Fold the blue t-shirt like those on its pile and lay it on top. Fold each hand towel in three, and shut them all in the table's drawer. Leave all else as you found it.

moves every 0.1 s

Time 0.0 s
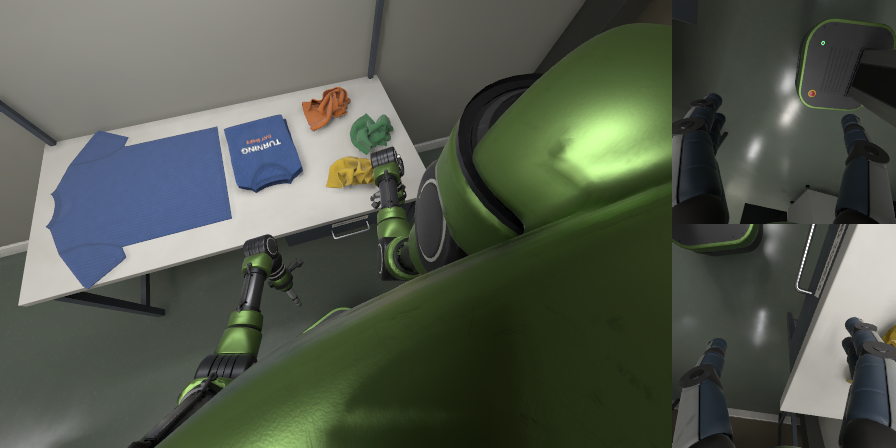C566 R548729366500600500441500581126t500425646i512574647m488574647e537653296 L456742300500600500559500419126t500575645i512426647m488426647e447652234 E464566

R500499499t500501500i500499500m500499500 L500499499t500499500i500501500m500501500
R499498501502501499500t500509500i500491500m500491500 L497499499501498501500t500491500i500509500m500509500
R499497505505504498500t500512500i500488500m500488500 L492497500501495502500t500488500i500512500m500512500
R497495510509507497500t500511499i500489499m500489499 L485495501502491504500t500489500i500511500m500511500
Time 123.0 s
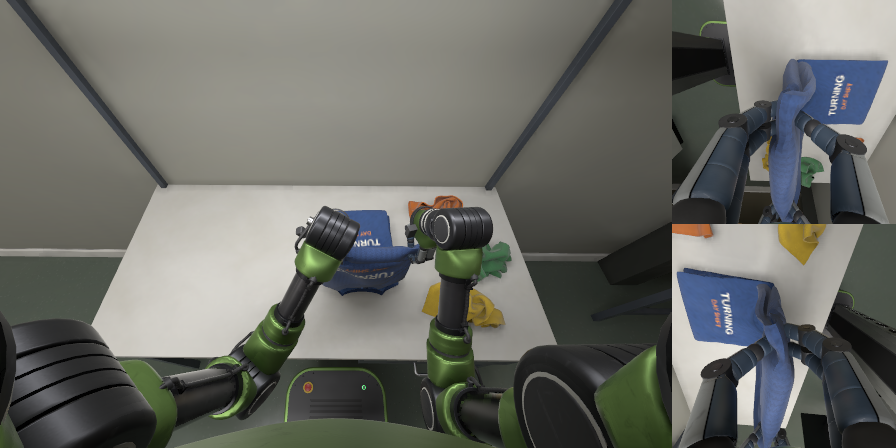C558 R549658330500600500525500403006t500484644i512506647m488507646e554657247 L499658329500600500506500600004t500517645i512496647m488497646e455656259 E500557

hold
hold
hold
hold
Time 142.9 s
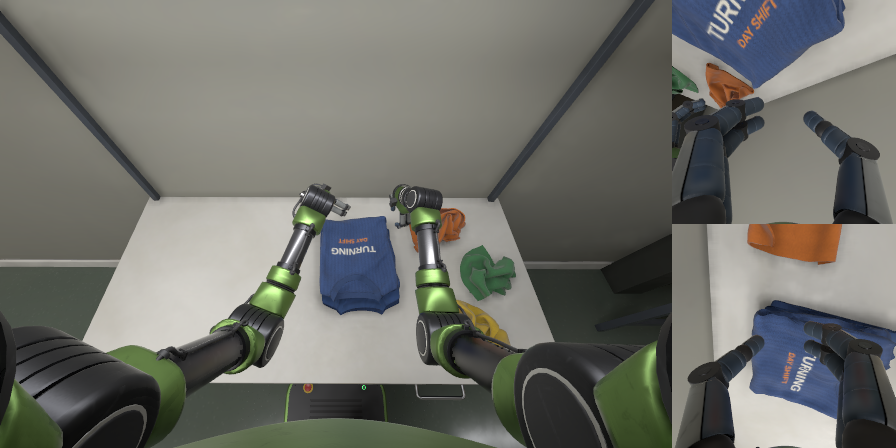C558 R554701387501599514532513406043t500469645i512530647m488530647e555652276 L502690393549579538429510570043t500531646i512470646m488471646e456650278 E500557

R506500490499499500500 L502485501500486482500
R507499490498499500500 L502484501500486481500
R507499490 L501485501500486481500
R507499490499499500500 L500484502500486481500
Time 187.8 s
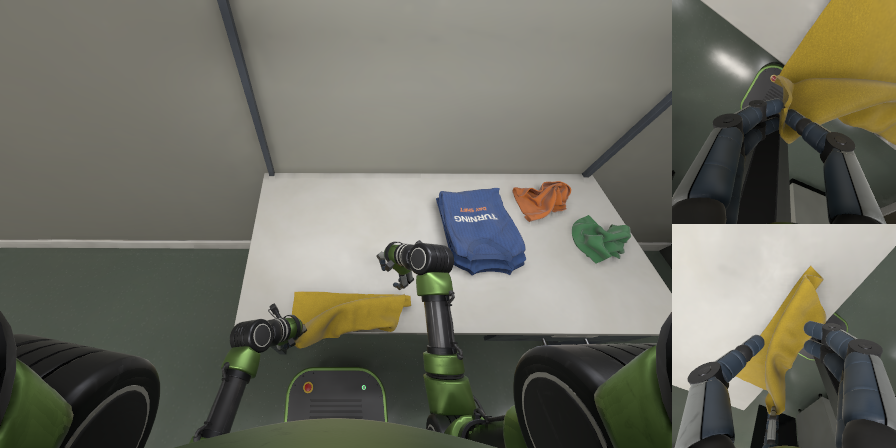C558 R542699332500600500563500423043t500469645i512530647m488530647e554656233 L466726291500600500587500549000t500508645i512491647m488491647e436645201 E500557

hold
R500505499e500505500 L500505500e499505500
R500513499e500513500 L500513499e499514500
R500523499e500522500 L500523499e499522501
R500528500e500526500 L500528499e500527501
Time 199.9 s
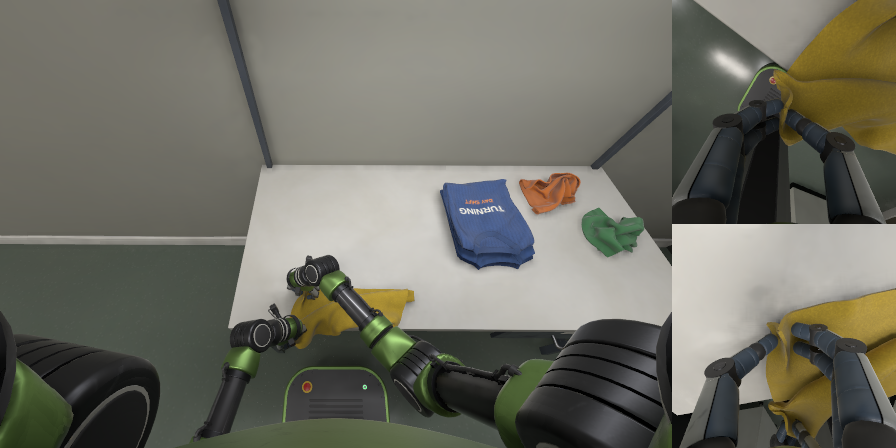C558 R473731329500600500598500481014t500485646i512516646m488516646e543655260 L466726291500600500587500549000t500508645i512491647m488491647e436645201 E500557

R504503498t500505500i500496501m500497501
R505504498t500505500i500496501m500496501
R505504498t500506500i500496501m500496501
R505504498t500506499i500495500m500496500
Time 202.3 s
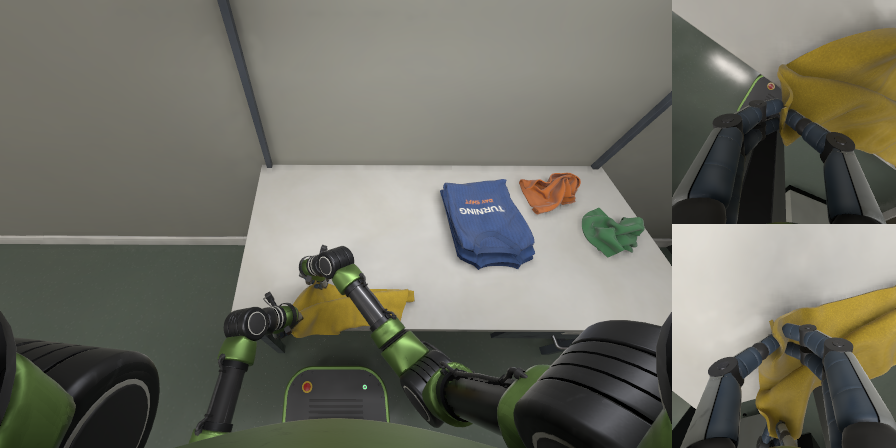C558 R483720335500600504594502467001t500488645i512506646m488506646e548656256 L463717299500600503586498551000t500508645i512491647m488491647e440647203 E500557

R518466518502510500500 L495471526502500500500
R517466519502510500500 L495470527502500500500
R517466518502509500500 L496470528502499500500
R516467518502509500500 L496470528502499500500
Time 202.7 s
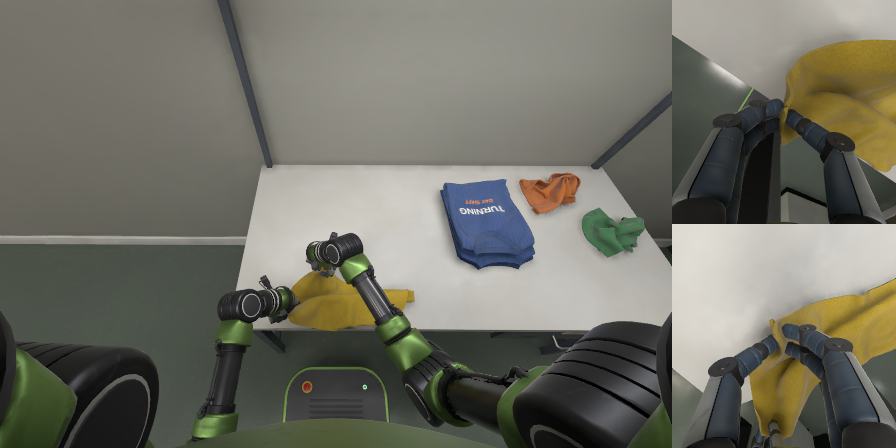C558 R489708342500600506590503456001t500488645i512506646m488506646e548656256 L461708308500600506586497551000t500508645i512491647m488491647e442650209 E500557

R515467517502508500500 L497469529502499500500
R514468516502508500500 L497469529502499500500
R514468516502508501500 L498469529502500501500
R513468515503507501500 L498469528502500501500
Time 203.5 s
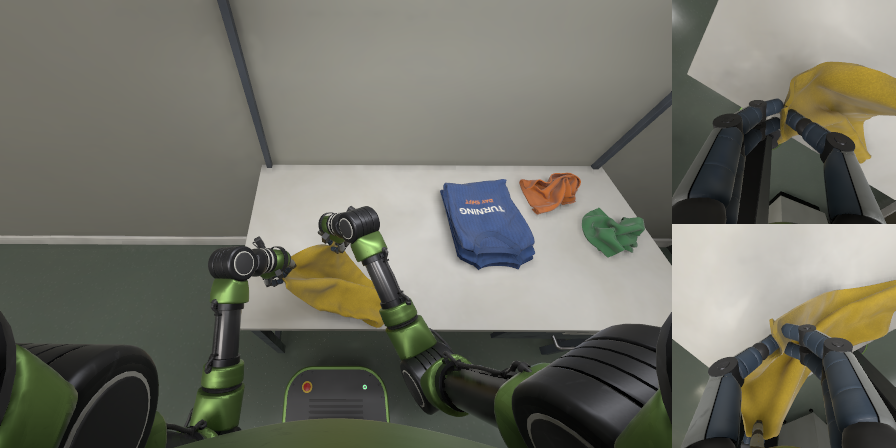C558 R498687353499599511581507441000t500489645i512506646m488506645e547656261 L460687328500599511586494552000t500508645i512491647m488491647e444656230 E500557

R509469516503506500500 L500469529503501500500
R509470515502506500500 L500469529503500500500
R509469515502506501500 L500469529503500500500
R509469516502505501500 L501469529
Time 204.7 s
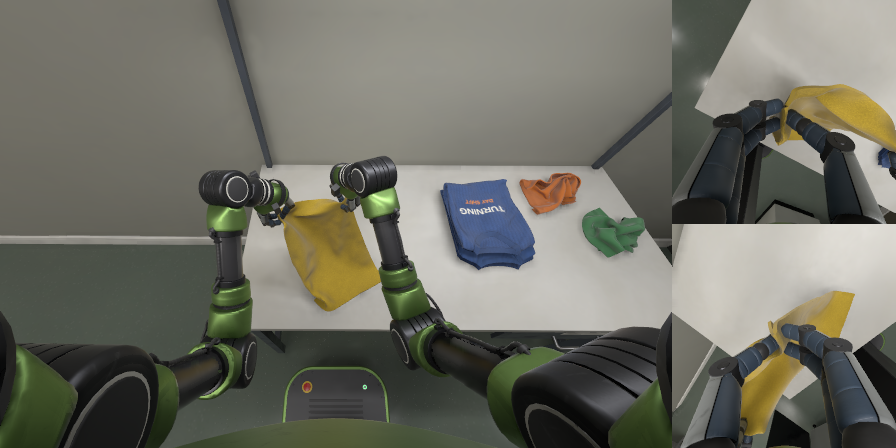C558 R506656370499598520568515428000t500489645i512506646m488506645e543650278 L461656358499598519586491550000t500508645i512491647m488491647e444654269 E500557

R506469516502505501500 L502469529503501500500
R506469516502504500500 L503469529
R506469516502504500500 L503468529503500500500
R505469516502504500500 L503468528
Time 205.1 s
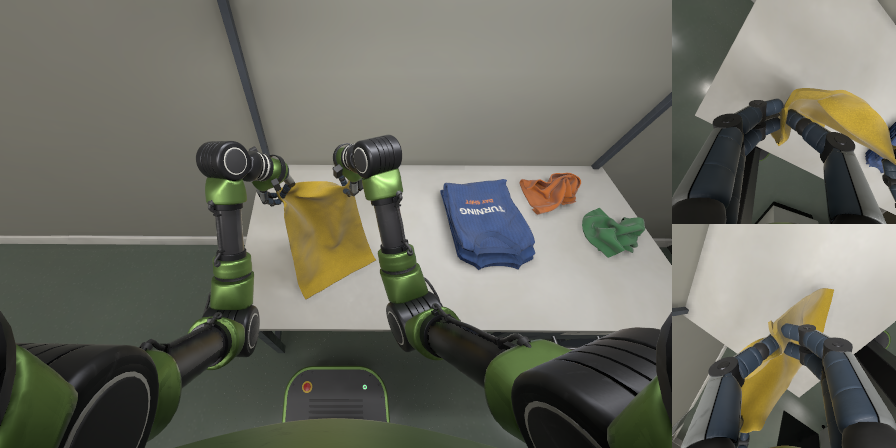C558 R508646376500598522564517425000t500489645i512506646m488506645e541647285 L461646369500598522587489549000t500508645i512491647m488491647e445650282 E500557

R505469516502505501500 L503469528502500500500
R505469516502504501500 L503469528502501500500
R505469516502504501500 L504469529502501500500
R504470515502504501500 L504470527502501500500
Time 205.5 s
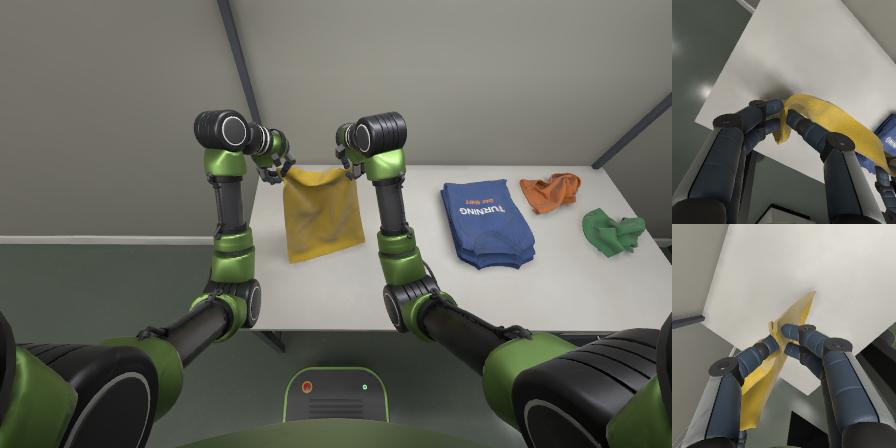C558 R510636382500597524560519422000t500489645i512506646m488505645e539642293 L462636379500597524587488548000t500508645i512491647m488491647e445643295 E500557

R503474513502504501500 L503473523502500500500
R503478510502503500500 L503478518502500500500
R502483507 L502483513502500500500
R502488504501501500500 L502489508
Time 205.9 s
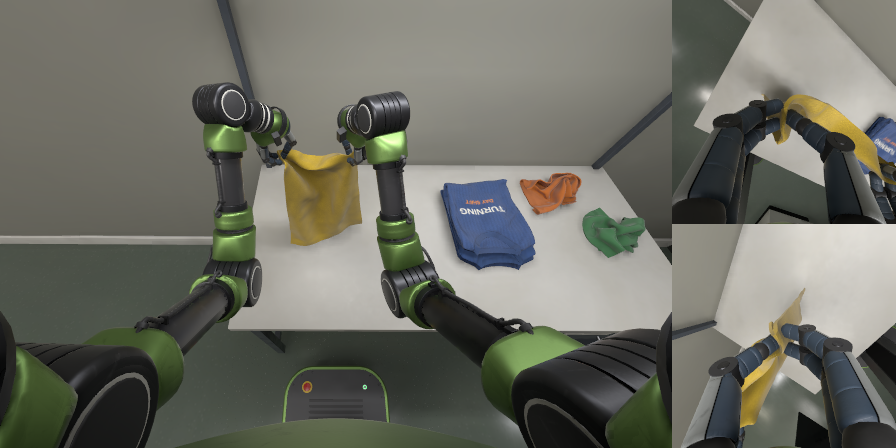C558 R510628386500597525557521421000t500489645i512506646m488505645e538638299 L463628386500597525587488548000t500508645i512491647m488491647e446637302 E500557

L501493504
R501497500
hold
hold
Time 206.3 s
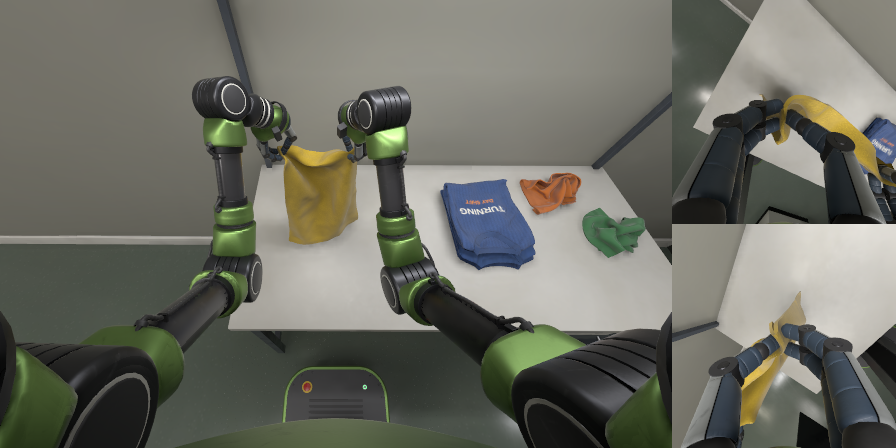C558 R511626387500597526557521420000t500489645i512506646m488505645e538637300 L463626387500597526587487548000t500508645i512491647m488491647e446636304 E500557

hold
hold
hold
L500499498
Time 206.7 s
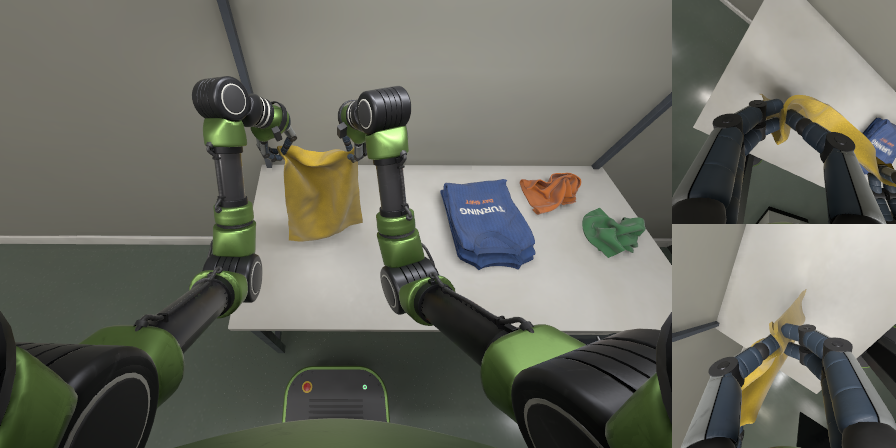C558 R511626387500597526557521420000t500489645i512506646m488505645e538637300 L463626387500597526587487548000t500508645i512491647m488491647e446636304 E500557

hold
hold
L501499498
hold
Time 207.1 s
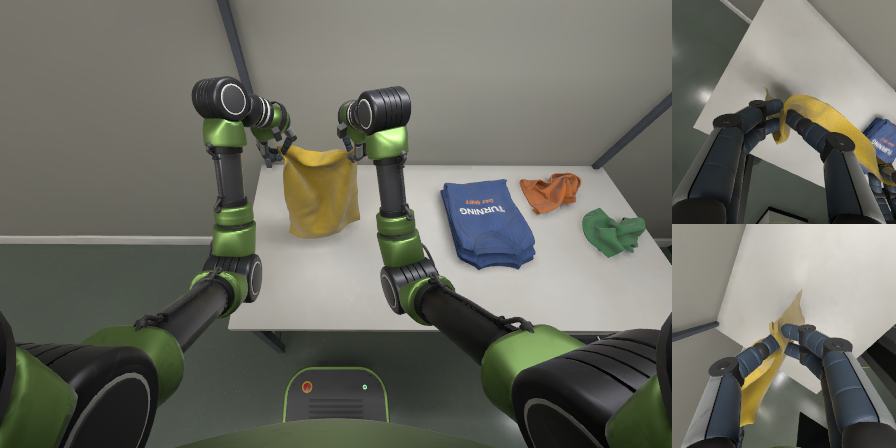C558 R511626387500597526557521420000t500489645i512506646m488505645e538637300 L463626387500597526587487548000t500508645i512491647m488491647e446636304 E500557

hold
hold
hold
hold
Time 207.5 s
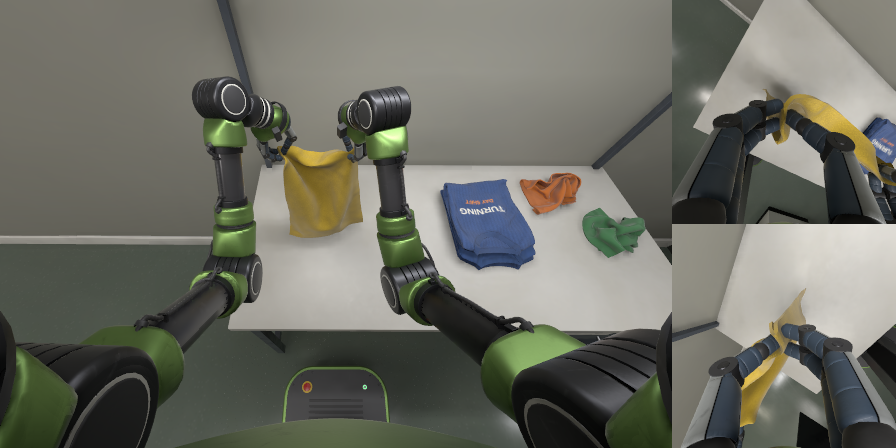C558 R511626387500597526557521420000t500489645i512506646m488505645e538637300 L463626387500597526587487548000t500508645i512491647m488491647e446636304 E500557

hold
hold
hold
hold
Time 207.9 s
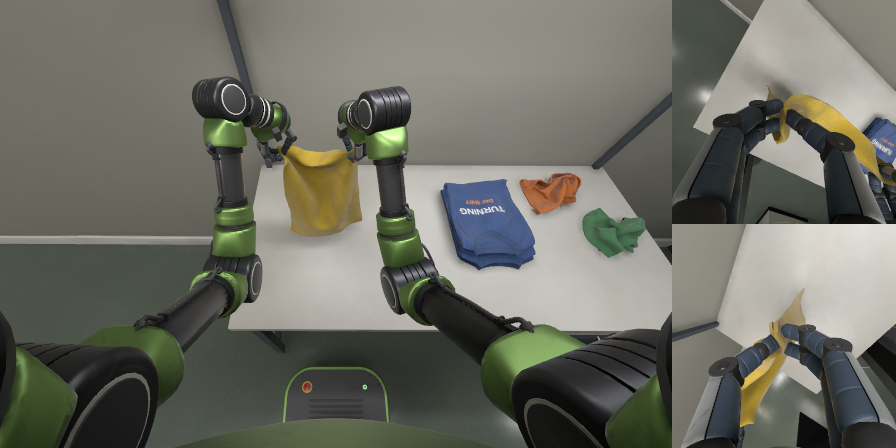C558 R511626387500597526557521420000t500489645i512506646m488505645e538637300 L463626387500597526587487548000t500508645i512491647m488491647e446636304 E500557

hold
hold
hold
hold
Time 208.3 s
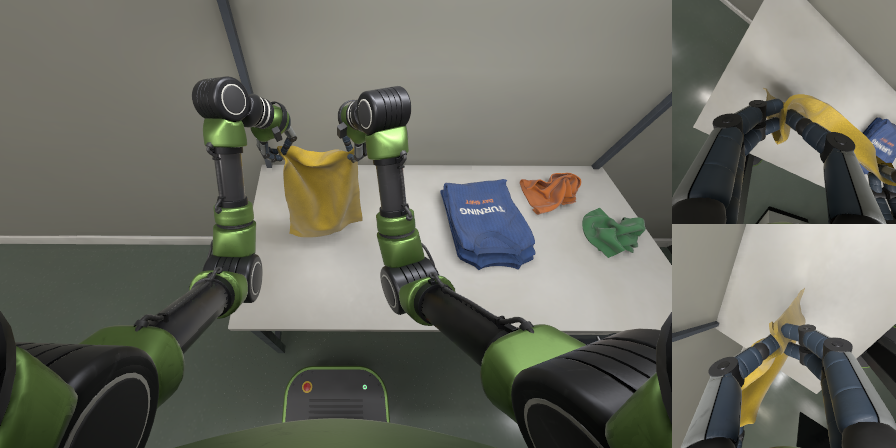C558 R511626387500597526557521420000t500489645i512506646m488505645e538637300 L463626387500597526587487548000t500508645i512491647m488491647e446636304 E500557

hold
hold
hold
hold
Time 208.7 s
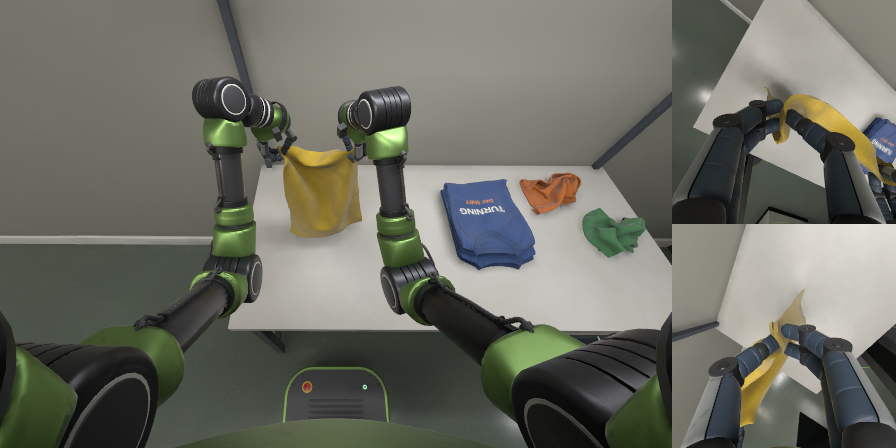C558 R511626387500597526557521420000t500489645i512506646m488505645e538637300 L463626387500597526587487548000t500508645i512491647m488491647e446636304 E500557

hold
hold
hold
hold
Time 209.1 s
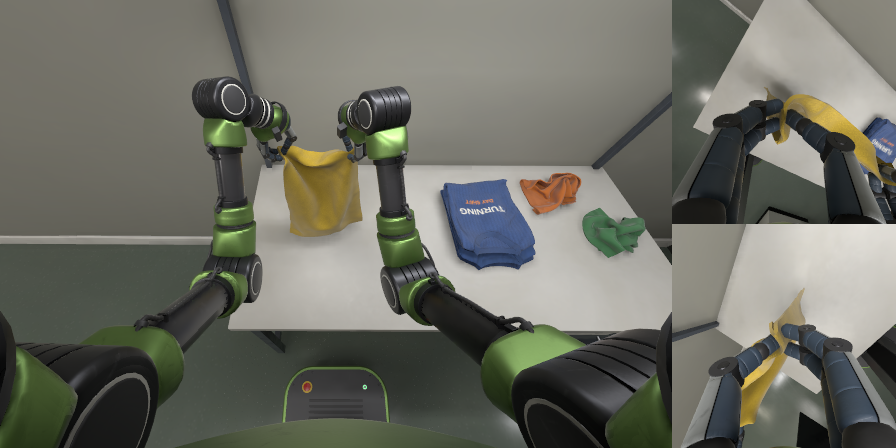C558 R511626387500597526557521420000t500489645i512506646m488505645e538637300 L463626387500597526587487548000t500508645i512491647m488491647e446636304 E500557

hold
L500499499
R501499502 L500498502
R502499506 L499497506
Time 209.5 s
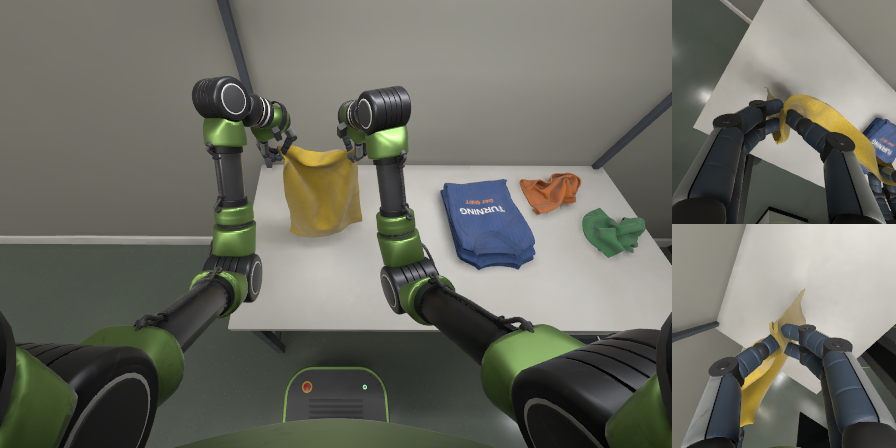C558 R511626388500597526557521420000t500489645i512506646m488505645e538637300 L463626388500597526587487548000t500508645i512491647m488491647e446636304 E500557

R504498511 L498496511
R505498516 L497495516
R507497521 L496494521
R507498525 L496493525
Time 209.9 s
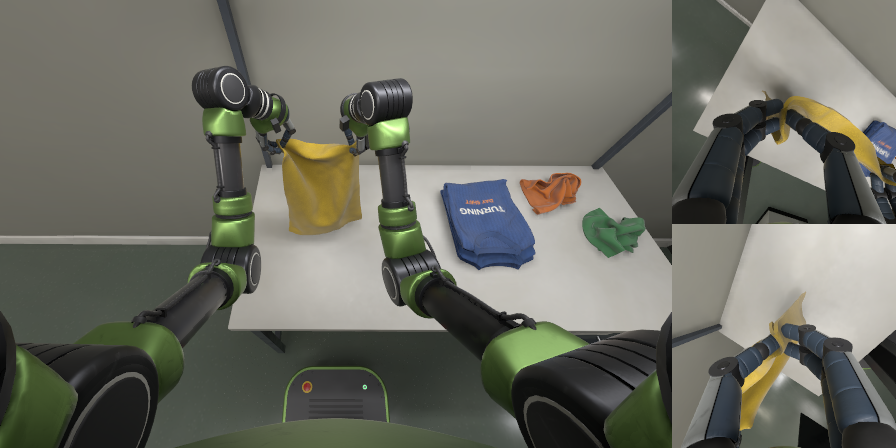C558 R512626394500597526557521420000t500489645i512506646m488505645e538635303 L462625394500597526587487548000t500508645i512491647m488491647e446633308 E500557

R509499527 L495493527
R509500527 L494493527
R510503524 L494496523
R509506518 L494500518500500500500
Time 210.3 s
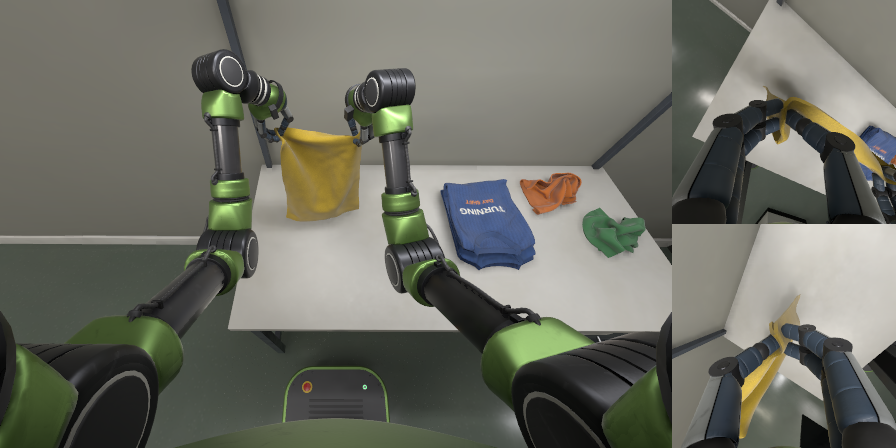C558 R515627403500597525557521420000t500489645i512506646m488505645e540631308 L460623403500597526587488548000t500508645i512491647m488491647e445628313 E500557

R507513505500500500500 L495508506
R504519494 L497516494
R502524485499500500500 L499522485500500500500
R501525482 L499524481
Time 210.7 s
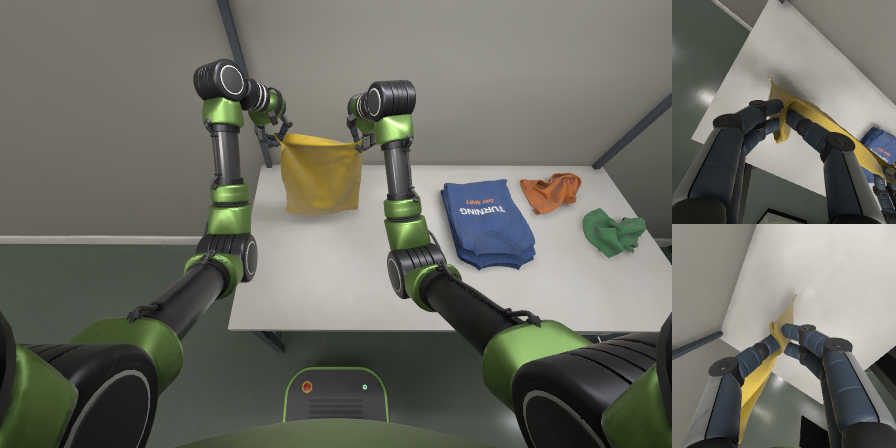C558 R517632402500597525557520420000t500489645i512506646m488505645e541633305 L459628402500597525587488548000t500508645i512491647m488491647e444629311 E500557

R501525481 L499524481499500500500
R501524480499500500500 L499524481
R501524479498500500500 L500523480498500500500
R501522478497501500500 L500522478497500500500
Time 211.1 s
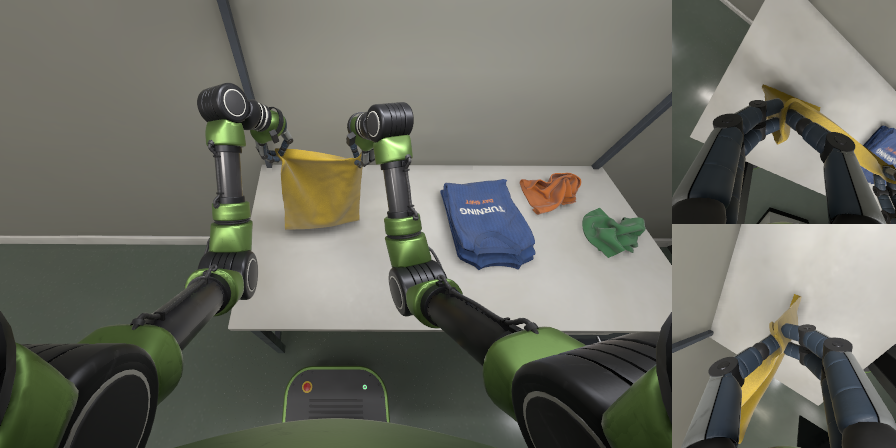C558 R516642395500597523557519420000t500489645i512506646m488505645e542639299 L459637395500597524587488548000t500508645i512491647m488491647e444636305 E500557

R501521477 L500521476497500500500
R501519475498500500500 L500520475497500500500
R501519474498500500500 L500519474
R501519474497500500500 L500518474498500500500
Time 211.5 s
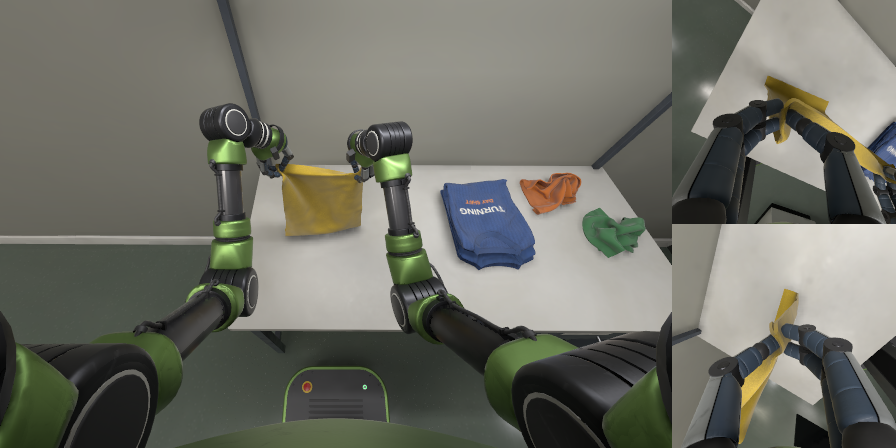C558 R517649387500598521557517419000t500489645i512506646m488505645e543644291 L459644388500598521587490548000t500508645i512491647m488491647e444641298 E500557

R501519474 L500518474497500501500
R501518474497500500500 L499518474
R501518474 L500518474497500500500
R501518474498500500500 L500518474498500500500
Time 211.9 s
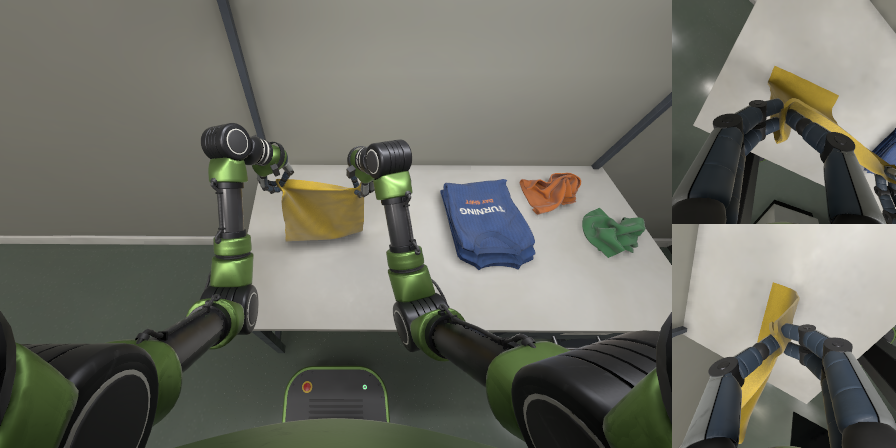C558 R517655379500598518556515419000t500489645i512506646m488505645e544648284 L459651379500598518587491548000t500508645i512491647m488491647e444646290 E500557

R501518474498500500500 L500517474498500500500
R500518474497500500500 L499518473498500500500
R500518474 L499518474498500500500
R500519474497500500500 L499518474497500500500
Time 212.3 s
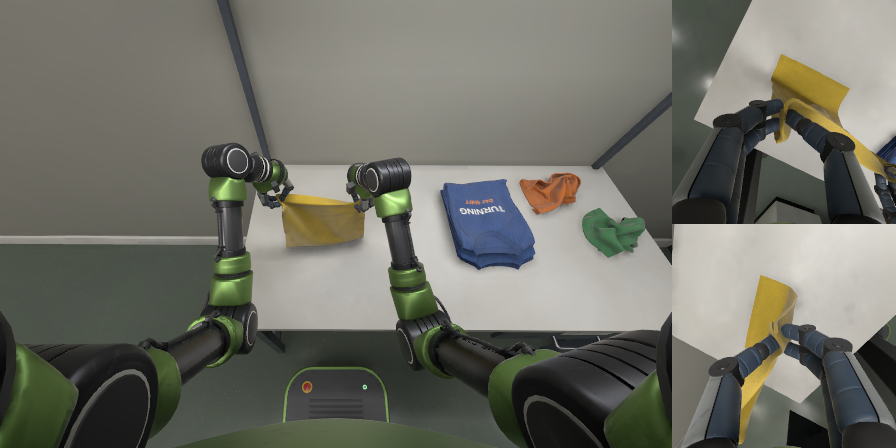C558 R516662371500599516556513419000t500489645i512506646m488505645e546651276 L459657371500599516587492548000t500508645i512491647m488491647e444650282 E500557

R501519474 L500518475
R501519475498500500500 L500518474498500500500
R501519475498500500500 L500519474498500500500
R501519474 L500519474498500501500
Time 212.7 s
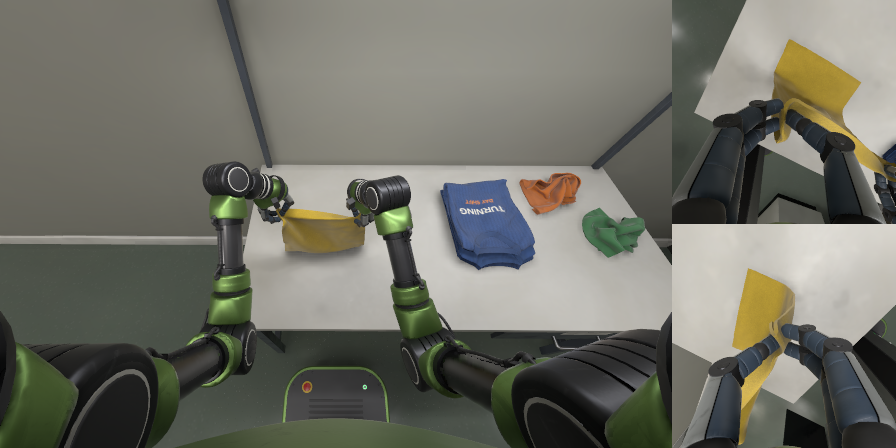C558 R516667363500599514556511418000t500489645i512506646m488505645e548654268 L459663363500599514587493549000t500508645i512491647m488491647e444653273 E500557

R500519474498500500500 L499519475498500501500
R500519475498500500500 L499519475
R501519475 L499519475498500500500
R501520475498500499500 L500519475
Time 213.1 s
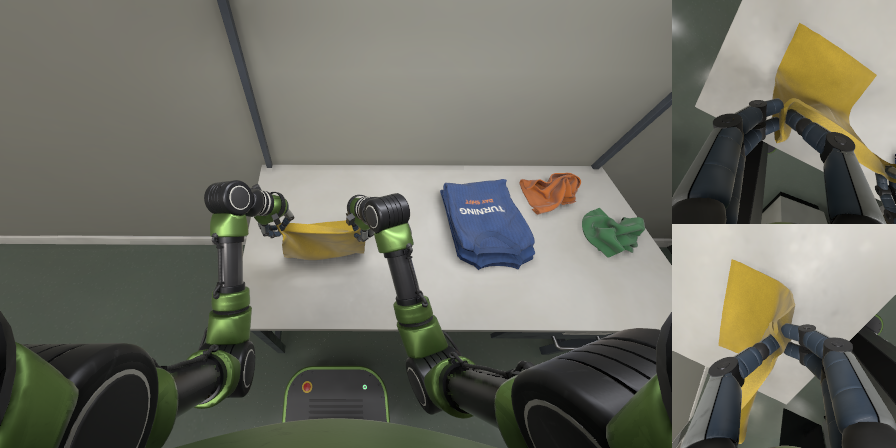C558 R516675354500599511557510418000t500489645i512506646m488505645e550656259 L458670354500599511587495549000t500508645i512491647m488491647e444655264 E500557

R501520475498500499500 L500519475498500500500
R500520475498500500500 L500519475498500500500
R500519475498500500500 L499520475498500500500
R500519475498500500500 L499519476498500500500
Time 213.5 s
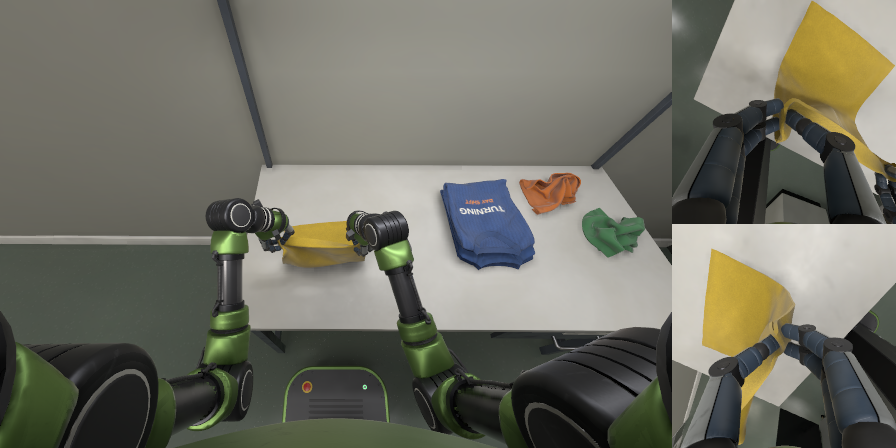C558 R516682346500600509556508418000t500489645i512506646m488505645e552657251 L458677346500600509587496549000t500508645i512491647m488491647e444657255 E500557

R501517478498500500500 L499517478
R501515481 L500514481
R501512485499500500500 L500511485499500501500
R501509488 L500509488
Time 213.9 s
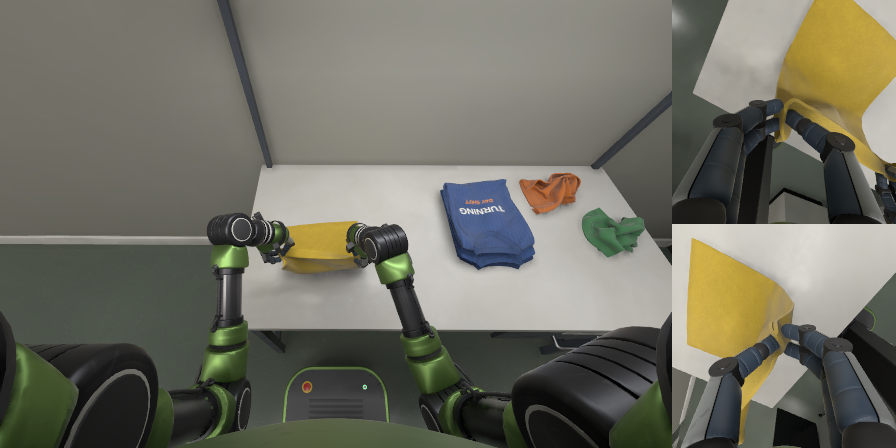C558 R516687340500600508557506418000t500489645i512506646m488505645e555657244 L458682340500600508587496549000t500508645i512491647m488491647e444657247 E500557

R500505493
hold
L499500499
hold
R501500499
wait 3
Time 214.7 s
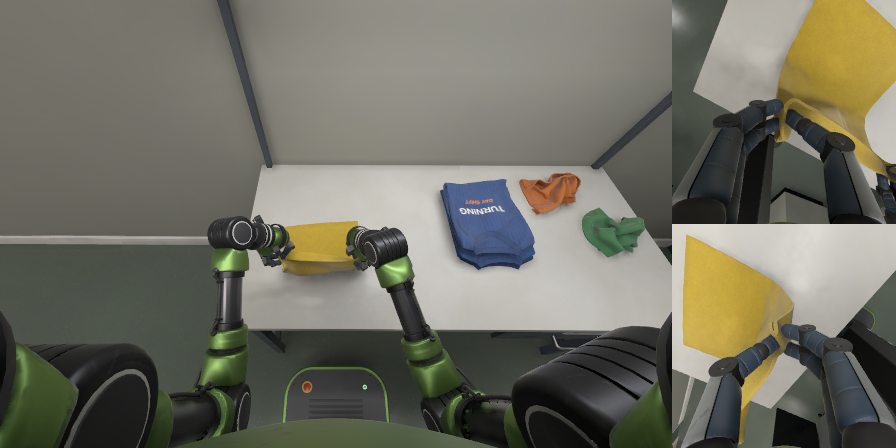C558 R516688339500600507557506418000t500489645i512506646m488505645e555657243 L458683339499600507587497549000t500508645i512491647m488491647e444657245 E500557

R501502498 L500501498
R502504497499500500500 L501503496499500500500
R503507495499499500500 L502506493499501500500
R505509494 L504508491
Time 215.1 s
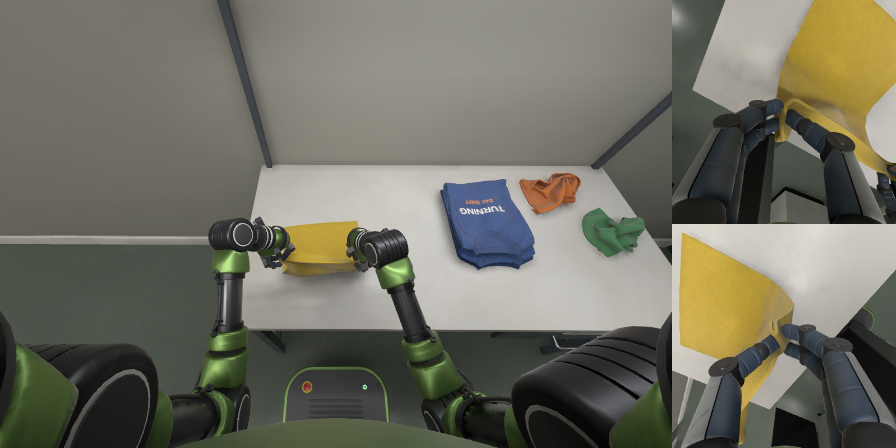C558 R517689338500600507557506418000t500489645i512506646m488505645e555657242 L459685338500600507588497548000t500508645i512491647m488491647e444657244 E500557

R506511493499499500500 L505511488499502500500
R507513492499498500500 L506513485499503500500
R507515491498498500500 L506514484499503500500
R507516490 L506515484498503500500
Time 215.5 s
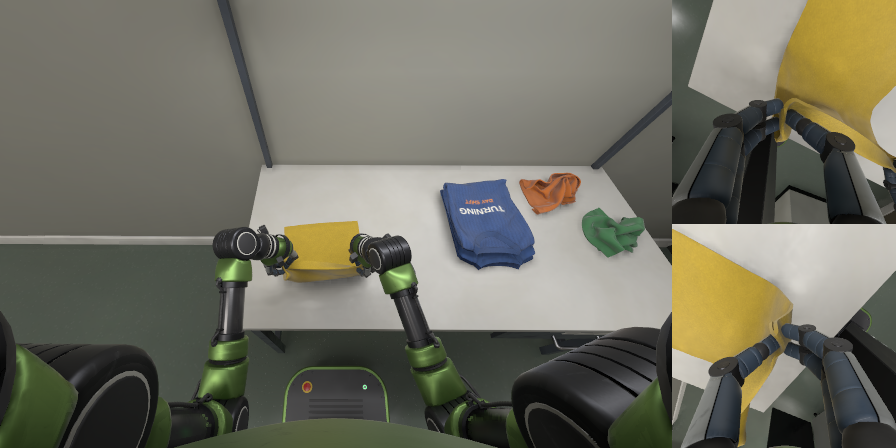C558 R519694336500600505558504419000t500489645i512506646m488505645e556657239 L461689333500600505589498546000t500508645i512491647m488491647e444657240 E500557

R507516490498498500500 L506516484498503500500
R507516491 L506516485498503500500
R507517491498498499500 L506516484498504501500
R506517490498497499500 L505516485498504501500
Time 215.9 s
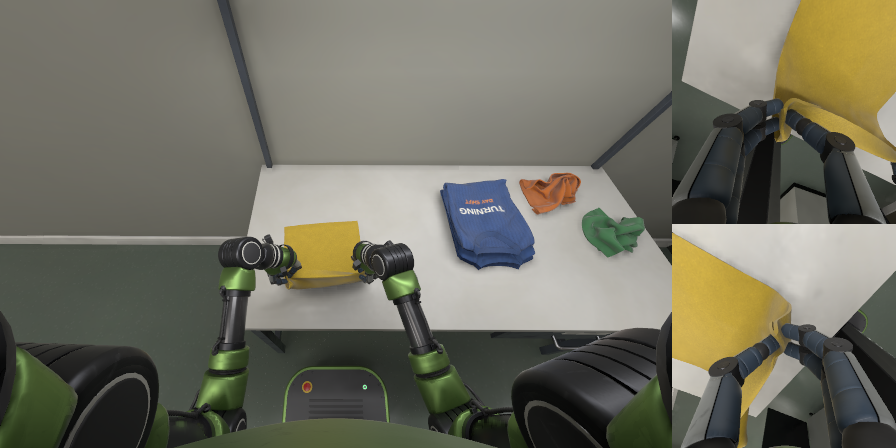C558 R521699333500600503560502420000t500489645i512506646m488505645e557657236 L463694328500600503591499542000t500508645i512491647m488491647e443657235 E500557

R505517491498497500500 L505517485498504500500
R505518491498497500500 L504518486498504500500
R504520491498498500500 L503519487498505500500
R503520491498498500500 L502519489499505500500
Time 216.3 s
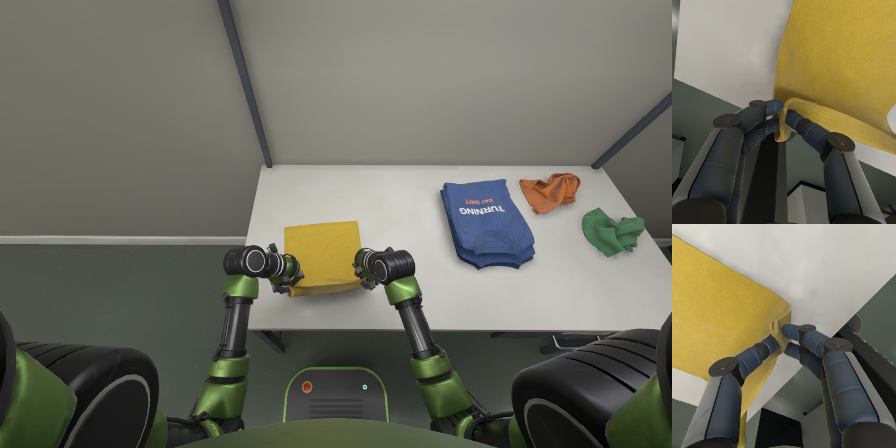C558 R522706330500600501563501422000t500489645i512506646m488505645e558656233 L464701324500600501593500537000t500508645i512491647m488491647e443656232 E500557

R502521491 L502520490499505500500
R502521491500499500500 L501521491500505500500
R502521492 L501521492500505500500
R501521494500500500500 L500521494499505500500
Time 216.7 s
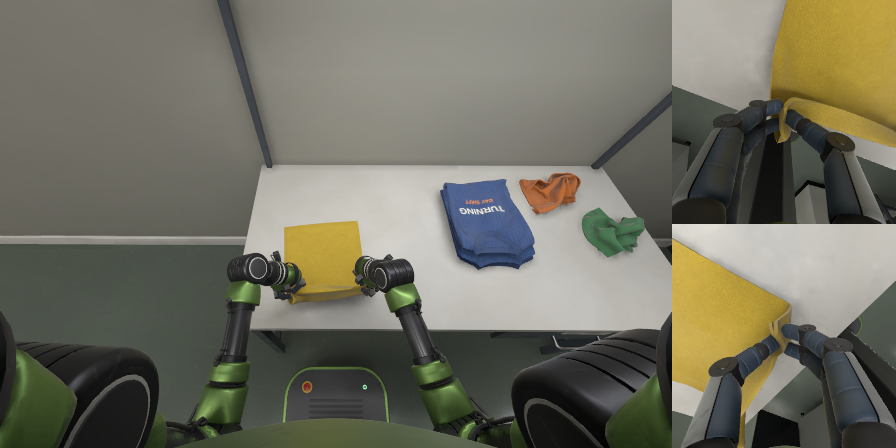C558 R523713327500600500563500423000t500489645i512506646m488505645e559656231 L465708321500600500595500532000t500508645i512491647m488491647e443656230 E500557

R500517501497502500500 L499517502496506500500
R499513508494504499500 L498514511494507500500
R499508515493505499500 L498510518493506500500
R499505517493504499500 L498508521493506500500
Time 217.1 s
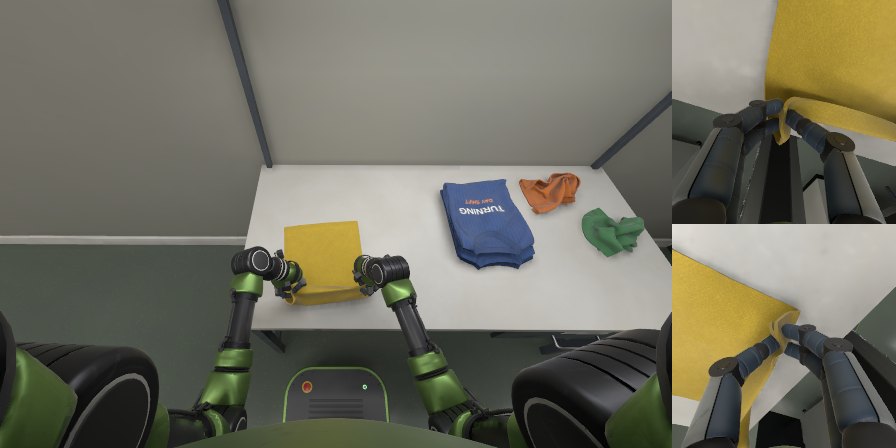C558 R522717330500600494560495420000t500489645i512506646m488505645e557657235 L464713325500600494597502525000t500508645i512491647m488491647e443657236 E500557

R499504518493504500500 L498506522494505500500
R499503517494504500500 L497506521494505500500
R498504516494503500500 L497507520494504500500
R498505515495503500500 L498509520494504500500
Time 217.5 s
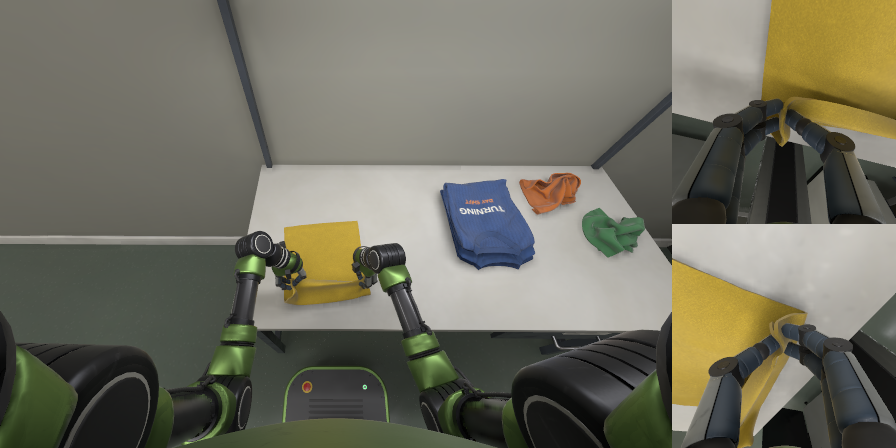C558 R522719335500599486557489419000t500489645i512506646m488505645e555657244 L463715332500599486598503520000t500508645i512491647m488491647e444657248 E500557

R499508515495502500500 L498511519495503500500
R499509515495502499500 L498513518495503500500
R499510514495502499500 L498514517496502500500
R499510513496502499500 L498515516496503500500
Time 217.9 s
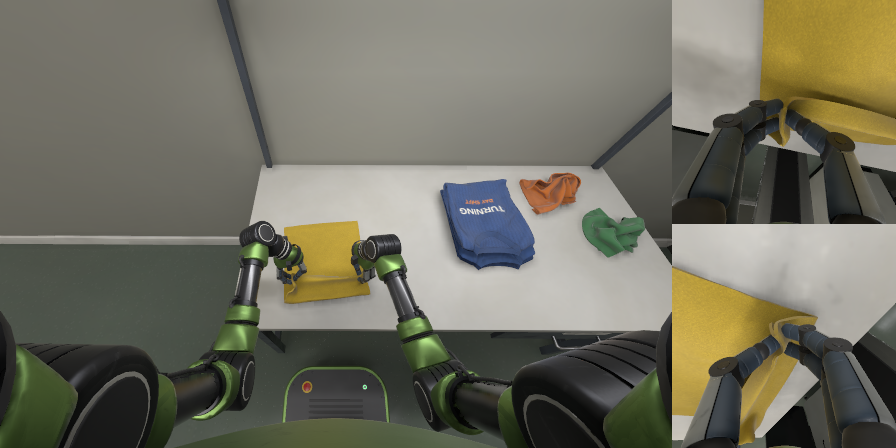C558 R521722340500598480555483418000t500489645i512506646m488505645e552657252 L463720338499598480599504516000t500508645i512491647m488491647e444656259 E500557

R500512512496502500500 L498515515496502499500
R500512511497502500500 L498515514496502499500
R499511511497502500500 L498514513497502500500
R499509509497501500500 L499512511498502500500
